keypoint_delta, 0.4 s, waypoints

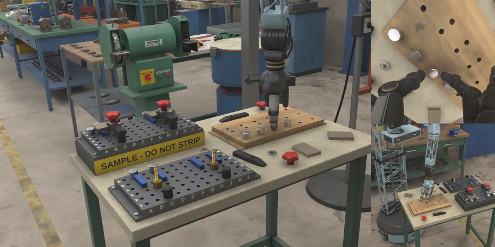R 275 511 1356, 0 100 1, 26 -1 96, 34, tips 0 -30 176, 30 125 157, 0 28 178, -30 125 156. Camera 570, -2 35 94, 100 6 0

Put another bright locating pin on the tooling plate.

R500515500501501504498501495t500500500i500500501m500500500r500500500
